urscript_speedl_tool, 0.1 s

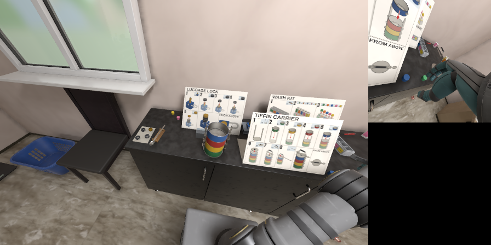R 756 512 253, 9 99 5, 86 -11 49, 40, tips 13 13 104, 18 65 106, 4 66 105. Base. Head 10 42. Camera 654, 0 66 75, 100 0 0

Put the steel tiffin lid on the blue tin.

speedl(in_tool([0.000, 0.000, 0.000, 0.00, 0.00, 0.00]), a=5)
rq_move(130)
set_thumb([0.000, 0.000, 0.000])
set_index([0.000, 0.000, 0.000])
set_middle([0.000, 0.000, 0.000])
set_base([0.102, -0.287, 0.00])
set_head([0.00, 0.00])
